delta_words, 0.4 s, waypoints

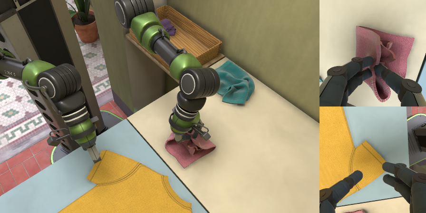R -195 663 346, 0 100 0, -53 0 85, 33, tips 0 -26 145, 12 24 147, -12 24 146. L 94 693 420, 23 96 18, -74 30 -60, 0, tips 0 9 147, 12 -7 148, -12 -6 148. Base. Camera 776, 0 79 61, 100 0 0

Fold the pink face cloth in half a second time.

R right 0 tipaway 0 close 1t500500500i500500500m500500500 L right 11 up 8 away 8 tipaway 1 tipright 2t500483492i500513494m500513494 B500500500
